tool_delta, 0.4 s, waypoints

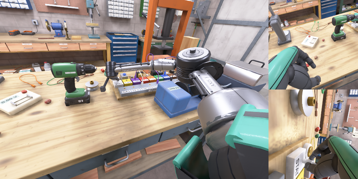R -93 345 633, 45 64 62, -81 1 58, 2, tips 20 34 124, 17 58 126, 7 45 63, -10 43 56, -22 42 51. L -467 135 10, 44 88 17, 37 0 -93, 11, tips 15 -28 124, 15 -65 125, 6 -43 74, -10 -40 66, -21 -39 60. Base. Head -40 29. Camera 418, 4 56 83, 100 -8 0

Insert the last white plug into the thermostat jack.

R502500501500501501508t496495500i499506500m500498506r500499504l501497504 L500500501500500500500t500500500i499501500m500500500r500500499l500500500 B500500500
